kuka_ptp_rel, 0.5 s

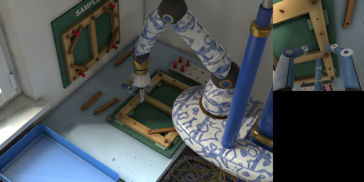R joints -28 34 -19 128 30 22 28, 408 66 57, 0 0 -100, 71 -71 0, 45, tips 0 -31 147, 27 15 147, -26 16 147. Torso joints 548. Base. Camera -299 1042 1352, 41 -55 -72, -80 -60 0

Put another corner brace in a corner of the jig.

PTP_REL {A1 -3.54, A2 5.72, A3 0.51, A4 -16.19, A5 -6.83, A6 9.97, A7 -1.81}
GRIP(31.2)
SET_thumb({thumb_x 0.0, thumb_y 7.8, thumb_z -2.1})
SET_index({index_x -8.2, index_y -5.1, index_z -3.1})
SET_middle({middle_x 8.3, middle_y -5.1, middle_z -3.1})
